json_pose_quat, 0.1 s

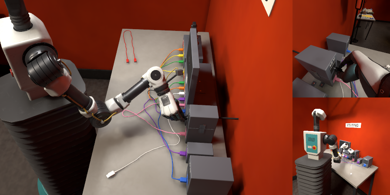R 482 -403 158, 49 -27 -83, -48 -88 0, 3, tips 15 34 124, 16 59 126, 7 45 62, -10 43 56, -22 42 51. Base. Camera -6 -987 1089, 32 60 -73, 88 -47 0
{"arm": {"position": [0.482, -0.403, 0.158], "rotation": [0.072, 0.927, -0.236, 0.282], "gripper": 0.003, "thumb": [0.015, 0.034, 0.124], "index": [0.016, 0.059, 0.126], "middle": [0.007, 0.045, 0.062], "ring": [-0.010, 0.043, 0.056], "little": [-0.022, 0.042, 0.051]}, "base": [0.000, 0.000, 0.000]}

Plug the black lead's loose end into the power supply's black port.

{"arm": {"position": [0.483, -0.404, 0.164], "rotation": [0.072, 0.927, -0.236, 0.283], "gripper": 0.000, "thumb": [0.020, 0.046, 0.121], "index": [0.017, 0.047, 0.121], "middle": [0.007, 0.046, 0.063], "little": [-0.021, 0.041, 0.051]}}
